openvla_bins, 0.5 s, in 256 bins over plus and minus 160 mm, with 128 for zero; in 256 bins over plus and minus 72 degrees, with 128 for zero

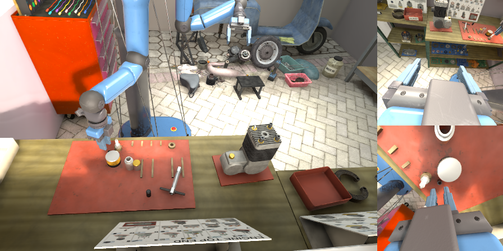R -335 74 902, -8 68 72, -29 68 -67, 20. L 257 -434 1163, -8 98 -18, -100 -8 -3, 94. Base. Camera 803, 8 -68 -72

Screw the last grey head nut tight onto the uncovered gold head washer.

128 135 136 128 129 129 54 128 128 128 128 128 128 255 128 128 128
